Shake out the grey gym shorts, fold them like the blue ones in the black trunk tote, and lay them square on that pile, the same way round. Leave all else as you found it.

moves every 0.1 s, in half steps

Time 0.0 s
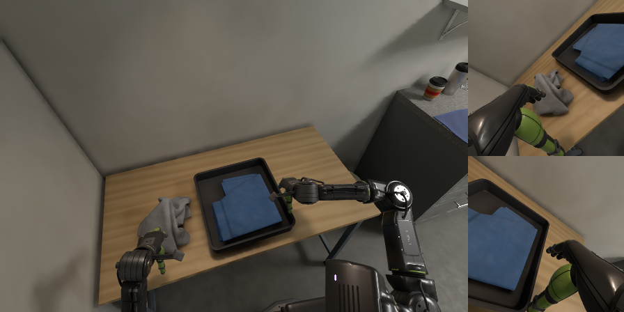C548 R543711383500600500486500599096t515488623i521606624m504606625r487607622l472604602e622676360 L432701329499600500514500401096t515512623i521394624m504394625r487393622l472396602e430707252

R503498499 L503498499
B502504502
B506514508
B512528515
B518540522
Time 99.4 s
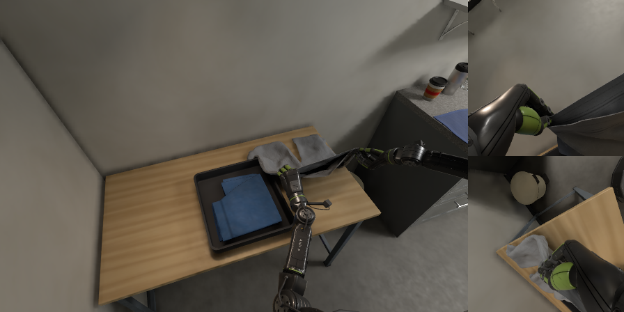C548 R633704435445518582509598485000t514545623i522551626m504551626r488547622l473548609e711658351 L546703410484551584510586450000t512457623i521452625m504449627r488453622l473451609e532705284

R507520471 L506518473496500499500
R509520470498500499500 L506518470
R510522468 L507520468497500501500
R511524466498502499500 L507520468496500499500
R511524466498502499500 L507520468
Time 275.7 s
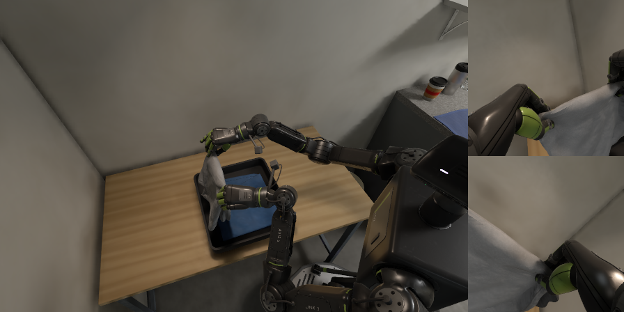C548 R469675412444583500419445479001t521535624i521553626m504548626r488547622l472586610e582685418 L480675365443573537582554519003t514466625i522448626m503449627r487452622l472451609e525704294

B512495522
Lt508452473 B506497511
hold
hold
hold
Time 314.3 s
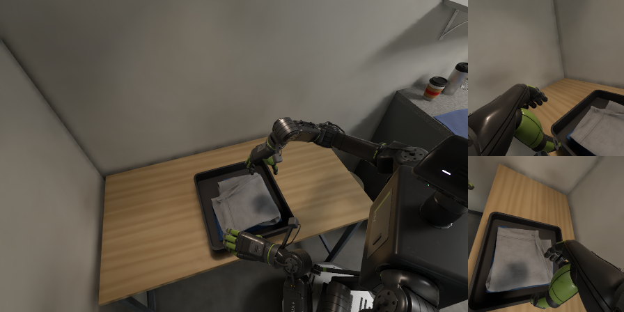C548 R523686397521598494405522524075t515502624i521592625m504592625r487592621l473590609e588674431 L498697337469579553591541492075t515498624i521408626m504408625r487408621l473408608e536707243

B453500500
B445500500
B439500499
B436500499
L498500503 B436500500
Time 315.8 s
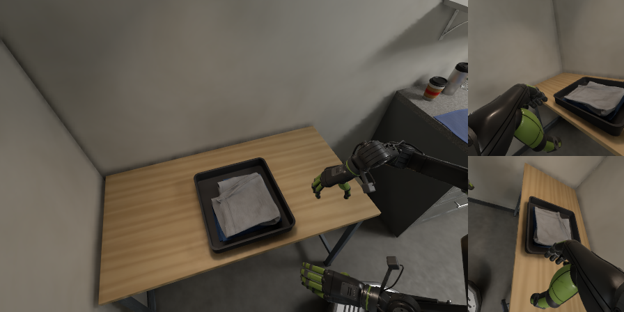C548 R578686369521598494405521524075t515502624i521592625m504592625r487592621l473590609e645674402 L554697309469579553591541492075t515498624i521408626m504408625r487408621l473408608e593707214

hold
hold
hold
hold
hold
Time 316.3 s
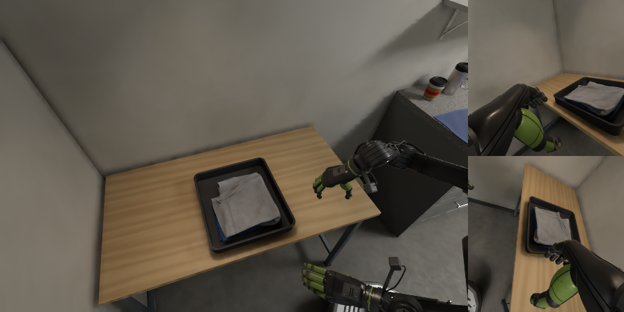C548 R579686368520598495405521524075t515502624i521592625m504592625r487592621l473590609e645674402 L554696309469579553591542492075t515498624i521408626m504408625r487408621l473408608e593707214

hold
hold
hold
hold
hold
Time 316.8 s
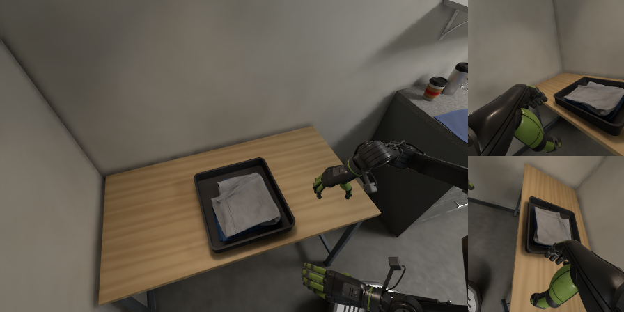C548 R579686368520598495405521524075t515502624i521592625m504592625r487592621l473590609e645674402 L554696309469579553590542492075t515498624i521408626m504408625r487408621l473408608e593707214

hold
hold
hold
hold
hold
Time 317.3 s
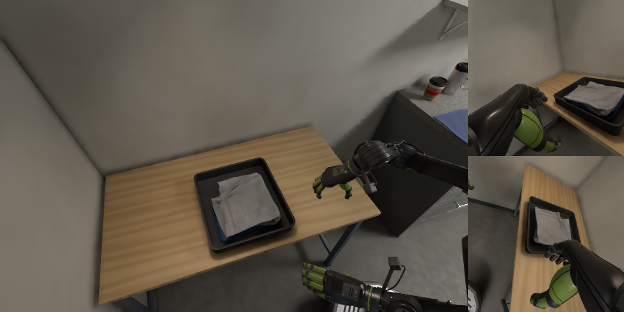C548 R579686368520598495405521524075t515502624i521592625m504592625r487592621l473590609e645674402 L554696309469579553591542492075t515498624i521408626m504408625r487408621l473408608e593707214

done
